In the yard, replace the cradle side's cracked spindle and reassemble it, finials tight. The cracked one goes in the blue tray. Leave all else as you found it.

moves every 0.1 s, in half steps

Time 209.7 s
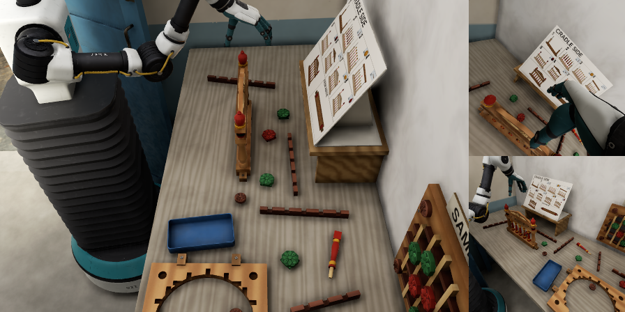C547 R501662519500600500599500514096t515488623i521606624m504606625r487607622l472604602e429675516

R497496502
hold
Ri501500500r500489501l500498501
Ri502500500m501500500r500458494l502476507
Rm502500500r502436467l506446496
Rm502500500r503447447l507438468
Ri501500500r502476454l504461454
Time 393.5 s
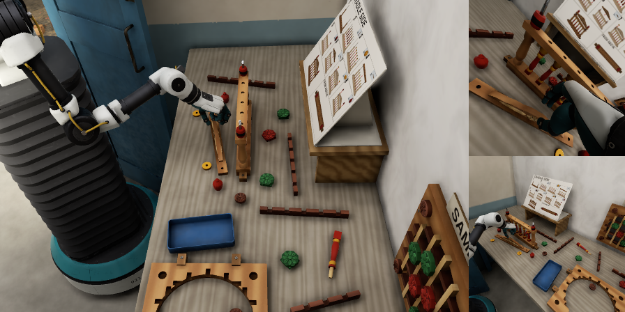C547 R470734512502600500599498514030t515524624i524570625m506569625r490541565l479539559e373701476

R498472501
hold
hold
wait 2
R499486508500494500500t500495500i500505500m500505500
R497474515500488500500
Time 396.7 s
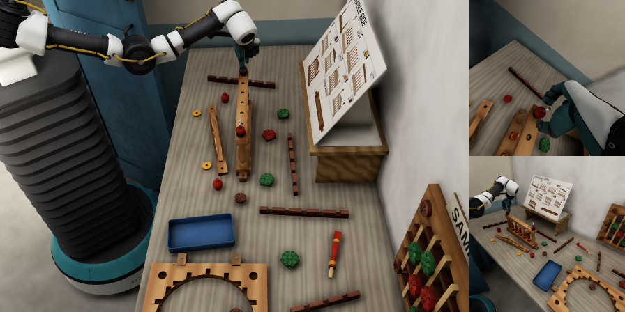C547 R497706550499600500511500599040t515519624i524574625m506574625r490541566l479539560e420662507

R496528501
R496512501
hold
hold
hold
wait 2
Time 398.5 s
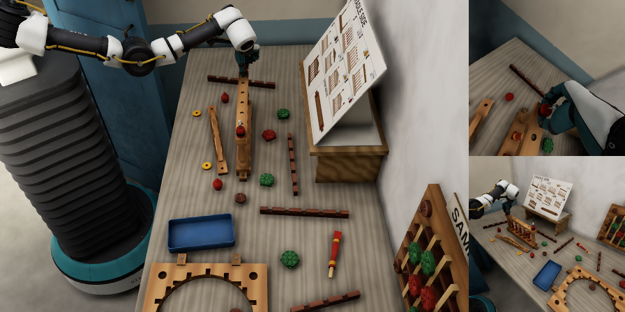C547 R496710550500600500512500599025t515527624i524566626m506567625r490541566l479539560e420663507

Rt500501500i500499500m500499500
R496494501t500505499i500498499r500500498l500500498
R496480501r500500497
R496462501t500506499m500498499l500500497
R497442500i499497500r500500497
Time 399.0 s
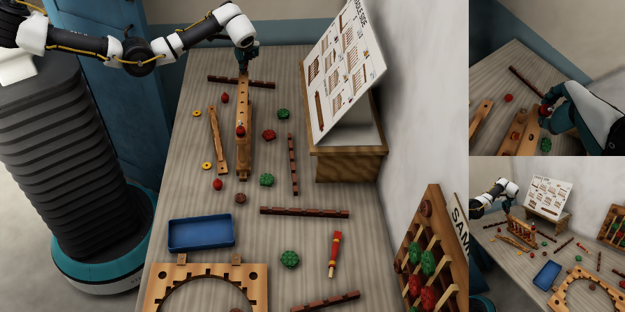C547 R496706550500600500512500599023t515528624i524565625m506566625r490540564l479539557e420663506

R496434501l500501498
R497430502t501504499r500501498
R496434501500498500500r500501498l500501499
R490448503500496500500
R478470507500496500500
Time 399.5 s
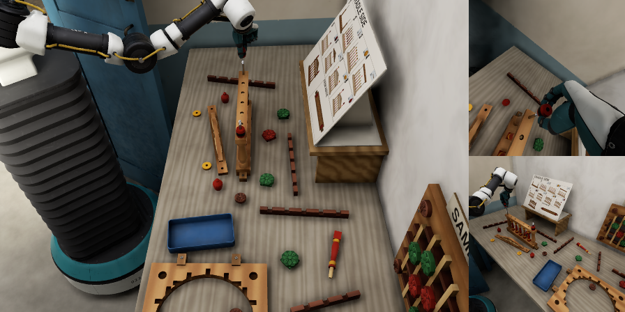C547 R495691550500600500510500600023t515528624i524565626m506566625r490541561l479540555e421660506

R461498512500492500500t501505499l500500499
R446524519500488500500
R437550529500484500500i500497499
R433570537500484500500
R436582538500486500500
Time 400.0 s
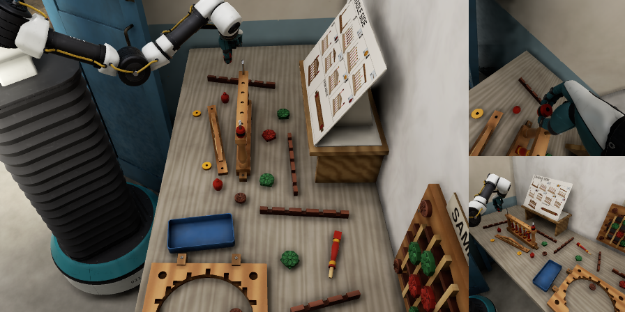C547 R481702557500600500498500600022t515528624i524565626m506566625r490541560l478540555e414671507

R438592538501486502500t500506499r500500499
R444592536500488500500
R445594533500488500500m500497499
R444594529500488500500l500500499
R444594526500488500500
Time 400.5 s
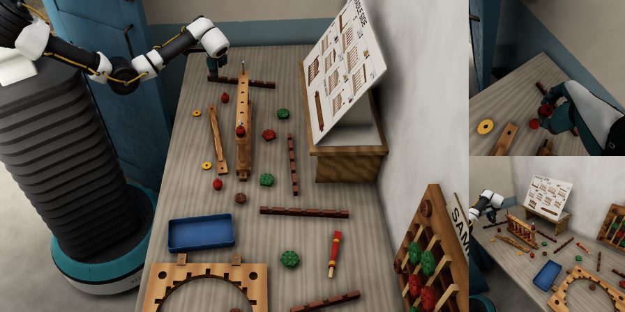C547 R467727565500600500487500599022t515528624i524565626m506566625r490541560l478540554e402682511

R446596525500490500500
R450588521500490500500
R463578514
R479564506
R491548502499498498500
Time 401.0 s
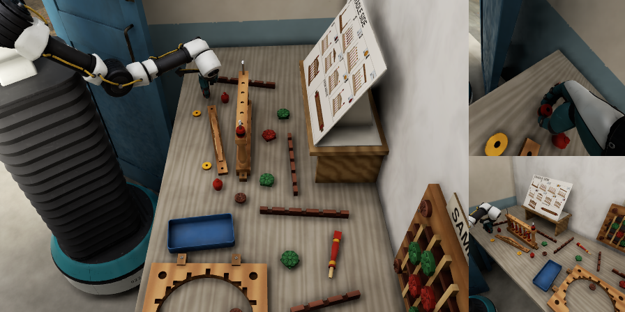C547 R458747569499600500482500598022t515528624i524565626m506566625r490541559l478540554e395686514

R497530500
R498512501
hold
R497496500
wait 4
R500498500
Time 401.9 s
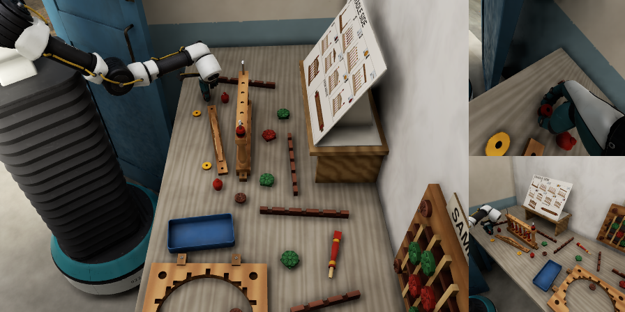C547 R458752569500600500481500598022t515528624i524565625m506565625r490541559l478540554e396685515

hold
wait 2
Rt501503500i500498500m500499500
Rt499500500i500499500m500499500
Rt500498500i500502500m500502500
Rt500496500i500505500m500504500
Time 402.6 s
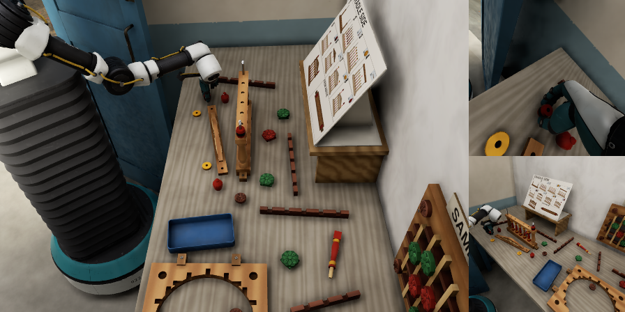C547 R459752569500600499481500598024t515526625i524565626m506567625r490541559l478540554e396685515

Rt500491500i500511500m500510500r500500502l500500501
Rt500492500i500509500m500508500r500499504l501499503
Rt500495500i500505500m500505500r500499505l501498503
R497496502r500499504l501498503
Rl500500502
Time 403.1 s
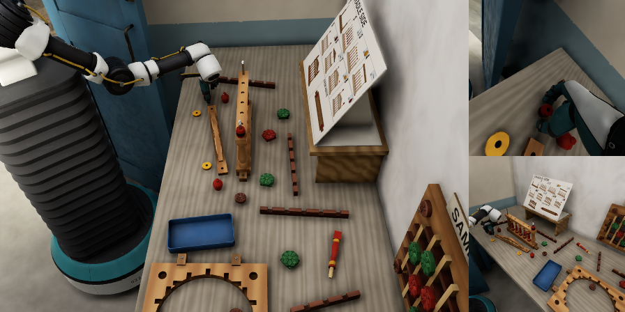C547 R459752569500600499481500598041t515519625i524575626m506575625r490540564l479538557e396685515

Rr500500502l500500502
R497488500
R497472500l500500501
R499452496502504499500
R500438490500512500500l500501501
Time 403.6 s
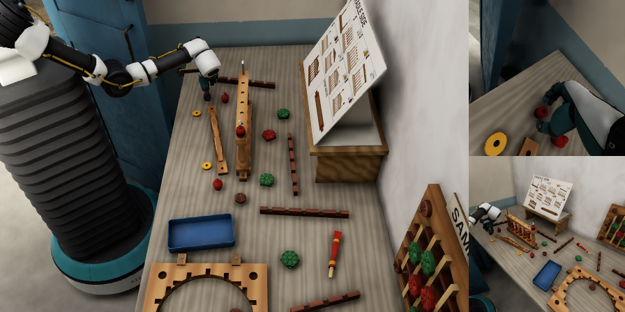C547 R459746568500600500483500599041t515519625i524575626m506575625r490540566l479539559e395686514

R501432482500520500500
R503426472500528500500
R506424462500534500500
R508422458500538500500
R510426454500538500500
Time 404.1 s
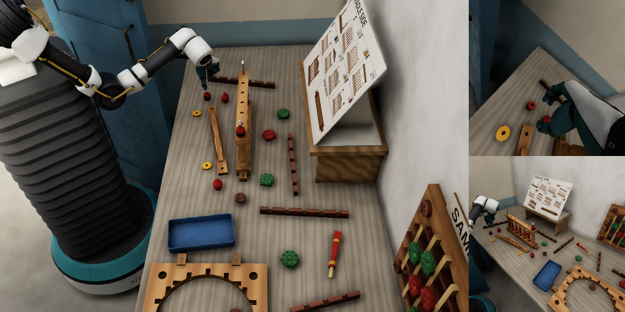C547 R461727559500600500511500599041t515519625i524575626m506575625r490540566l478539560e390692506

R512430450500538500500
R514432443498538501500
R514434440498538501500
R517436438500538500500
R519440434500538500500
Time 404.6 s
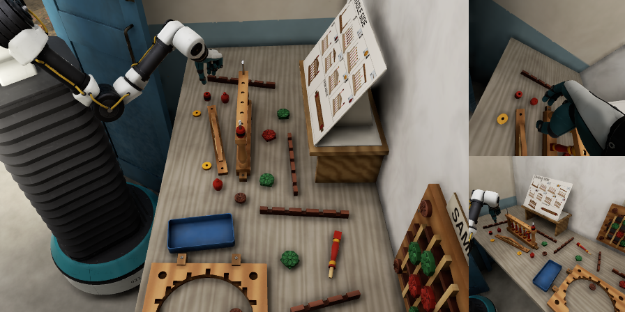C547 R466710544500600500544500590041t515519625i524575626m506575625r490540566l478539560e390694494

R521444430500538500500
R522446424500538500500
R525446419500538500500
R527450415500538500500
R529456414500538500500
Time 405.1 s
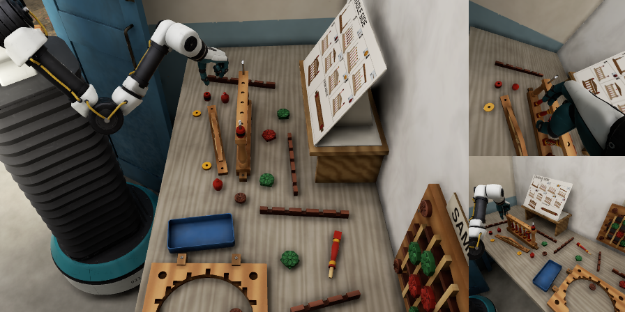C547 R473698523500600500572500570041t515519625i524575626m506575625r490540566l478539560e396690474

R531458407500538500500
R531462407498538501500
R531464410500538500500
R531470413500538500500
R530474415499538498500
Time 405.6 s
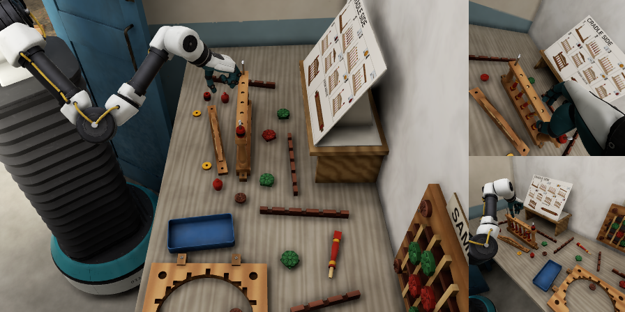C547 R481690502500600501589500545041t515519625i524575626m506575625r490540566l478539560e400677449

R528480419499538498500
R528486425500538500500
R527492431500538500500
R525498437500538500500
R524506443497538500500
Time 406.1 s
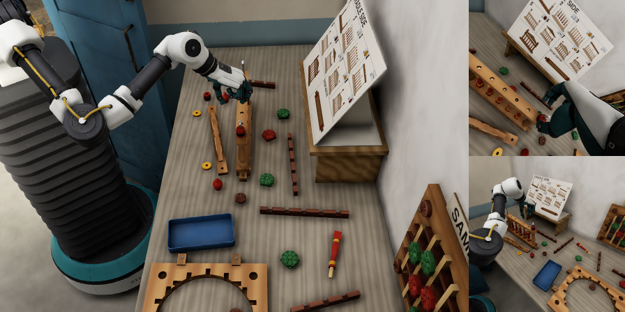C547 R489688480500600501600500508041t515519625i524575626m506575625r490540566l478539560e400665436

R520516451497538500500
R518524461500536500500
R513526472500530500500
R509536483499522498500
R503550495499512498500
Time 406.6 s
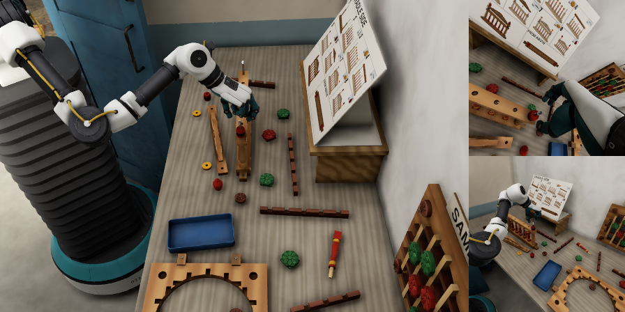C547 R493696472500600500598500482041t515519625i524575626m506575625r490540566l478539560e400670441

R499560498
R497560500
R498550501
R498538501
R498522501
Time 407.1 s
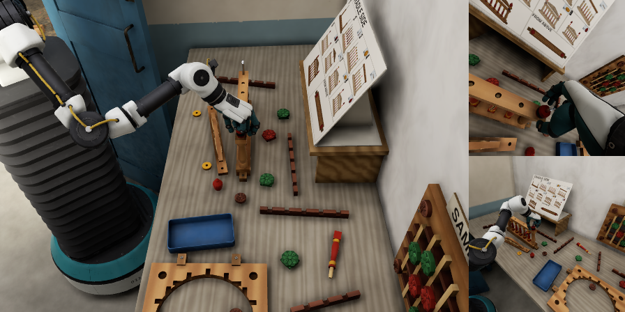C547 R493710472500600500598500482041t515519625i524575626m506575625r490540566l478539560e396677445

hold
hold
R498496501500502500500
hold
hold
Rt500507500i500493500m500494500
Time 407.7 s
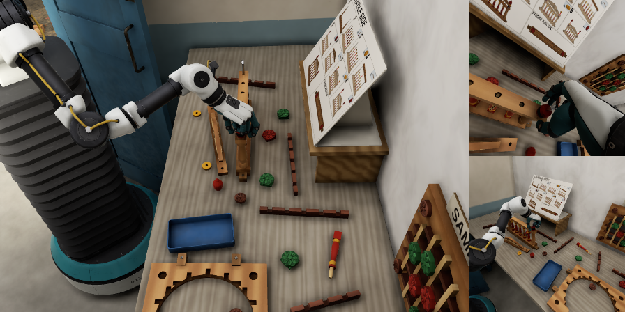C547 R493710472500600500598500481041t515519625i524575626m506575625r490540566l478539560e396678446

Rt500513500i500488500m500488500
Ri499493500
Rt500505500i499493500m500495500
Rt500502499i499497499m500500499
Rt500505498i500495499m500499499r500500498l500500498
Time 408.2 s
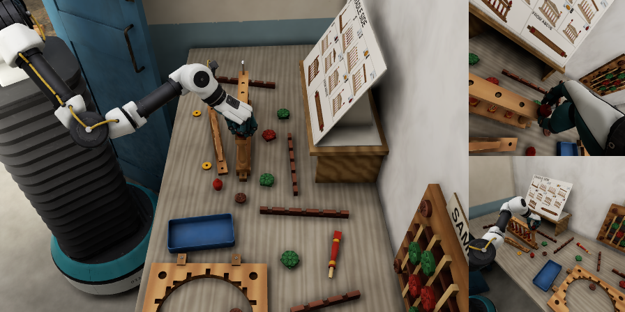C547 R493710472500600500598500481023t515527625i524565626m506566625r490540566l478539560e396678446

R498494501i500497499r500500497
R497480502t501507499i500496499m500498500l501500497
R497462502t501506499r500500497
R498446501r500501498l501501498
R500438503
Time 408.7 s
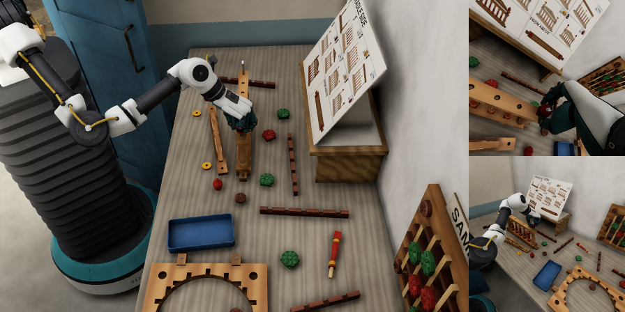C547 R493704472500600500598500481022t515528625i524564626m507565625r490540562l479540556e397675444

R498434501
R498434501m500497499r499501499l500500499
R496440498t501506499
R492454493r500501498l500500499
R486478483500502500500
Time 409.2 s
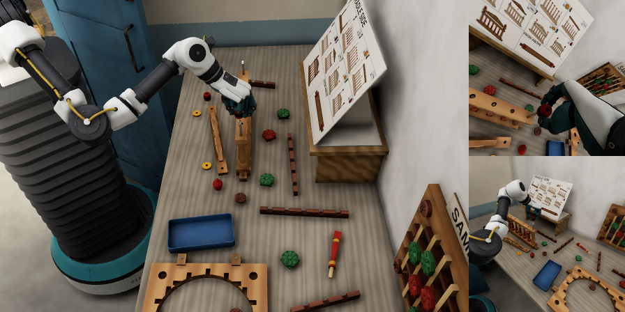C547 R493690471500600500598500481022t515528625i524564626m507565625r490541561l479540555e401667439

R484504470500508500500r500500499l500500499
R483532455500516500500t501507498i499496499
R482554445500524500500
R479570440500528500500
R477580442500530500500
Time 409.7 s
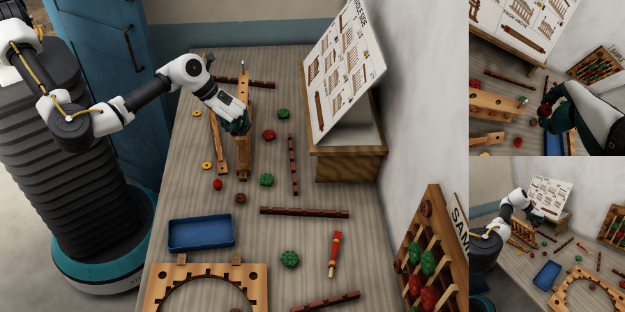C547 R489700459500600500594500466022t515528624i524564626m507565625r490541560l478540554e395658426

R471586447500526500500
R461592454500524500500
R453590463500520500500
R446590474500518500500
R443588479498514501500
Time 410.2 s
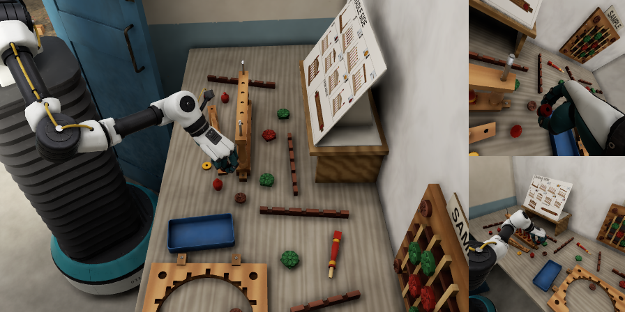C547 R479723448500600501585500447022t515528624i524564626m507565625r490541560l478540554e385664424

R439588484498512501500
R440582488500510500500
R447576494499508498500
R465566497
R483556501500502500500
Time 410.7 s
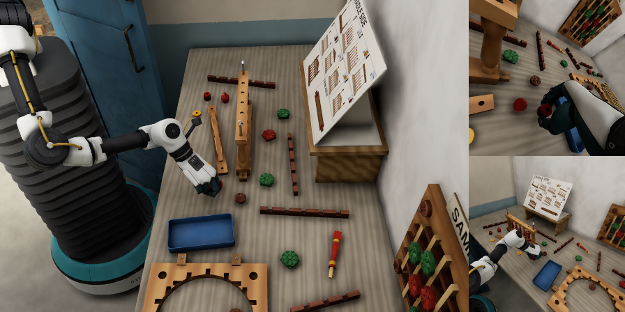C547 R465745444500600500580500441022t515528624i524564626m507565625r490541560l478540554e372677428

R496542501
R500530503
hold
R500502503
hold
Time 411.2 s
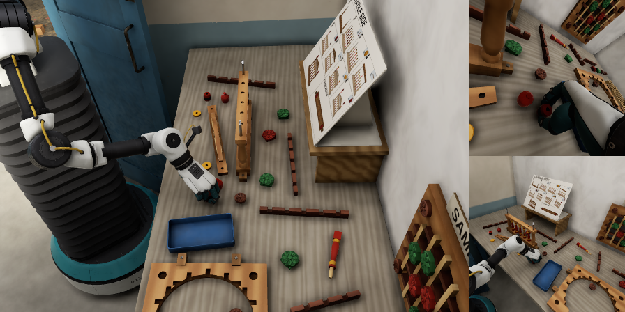C547 R465752444500600500580500440022t515528624i524564626m507565625r490541560l478540554e370682433

hold
Rt501503499i500498499m500498499
Rt501500500i500499500m500499500
Rt500498500i500502500m500502500
Rt500496500i500505500m500505500
Rt499490500i500513500m500511500r500500502l500500501
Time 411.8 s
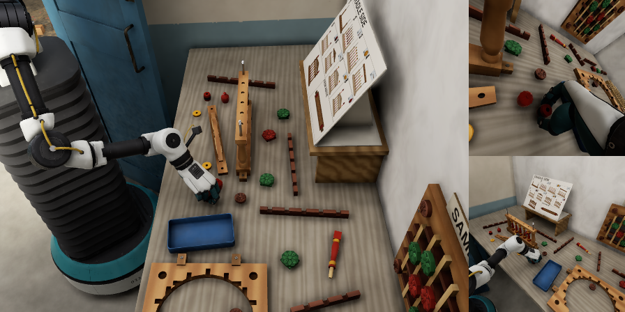C547 R465752444500600500580500440026t515525624i524566626m507567625r490541560l478540554e370682433

Rt500490500i500512500m500511500l500500502
Rt500493500
Ri499502500r500500502l500500502
Rr500500502
Rr500500502l500500502
R500488503r500500502
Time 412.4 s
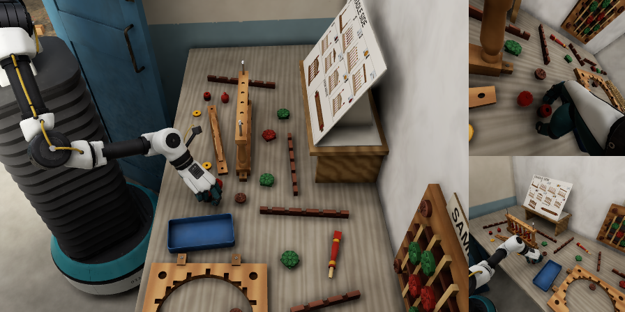C547 R465752444500600500580500440047t515516624i524578626m507578625r490541563l478540557e370682433

R500472503r500500502
R499454508500498500500
R499440518500496500500r500499501l501499501
R500428536500494500500r500499501
R500418556500490500500
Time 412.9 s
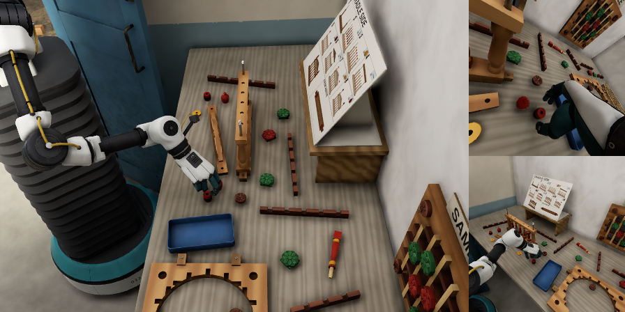C547 R465740448501600500582499442047t515516624i523577626m507578625r490541566l478539559e373674426

R504416570500488500500
R509416579500486503500l500500501
R515422584500486503500
R521430588500484500500
R526436591500484500500
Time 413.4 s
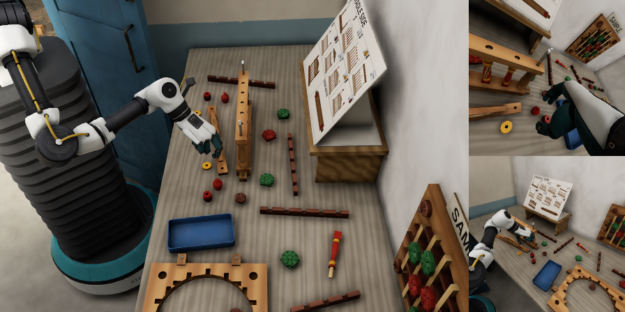C547 R468720467500600500588500453047t515516624i523577626m507578625r490540566l478539560e379677432

R531440595500482500500
R537448596500482500500
R542456596500480500500
R551464597500476500500
R557474592500472500500
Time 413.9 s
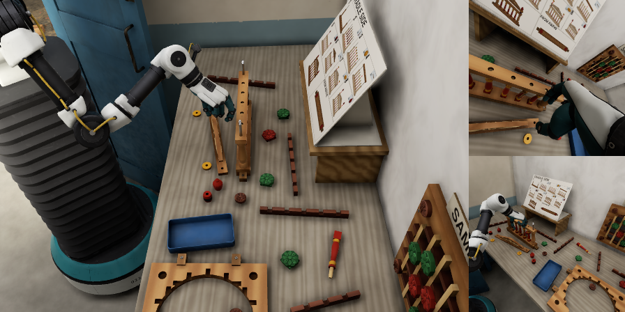C547 R478708492500600500595500469047t515516624i523577626m507578625r490540566l478539560e389692465

R564484585500470500500
R566494575499470498500
R561502562499472498500
R545510541500478497500
R527516522502486499500
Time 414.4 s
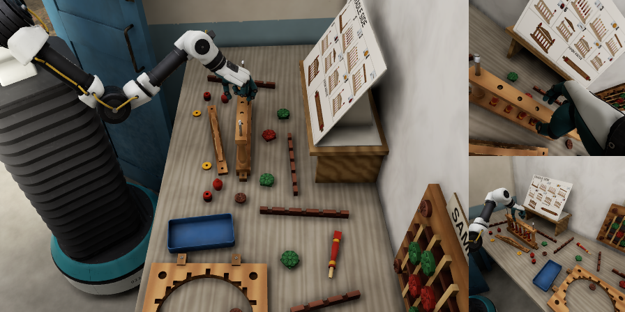C547 R493707509499600499600501492047t515516624i523577626m507578625r490540566l478539560e399689485

R509522508
R500518500
R496510498
hold
hold
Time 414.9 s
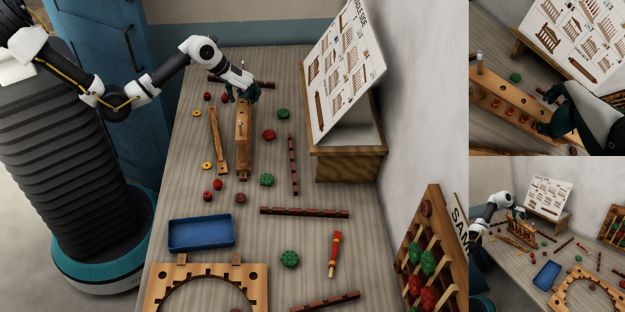C547 R495711511500600500600500496047t515516624i523577626m507578625r490540566l478539560e399689486

hold
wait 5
R498504501
R498512501
R497518500
R497518500
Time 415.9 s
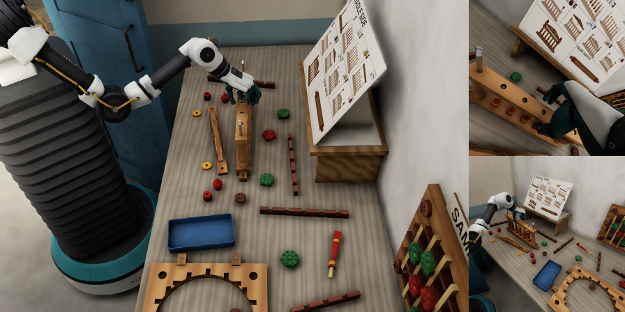C547 R495714511500600500600500496047t515516624i523577626m507578625r490540566l478539560e399689486

R496510501
hold
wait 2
R498496501
Rt500505500i500494500m500495500
hold
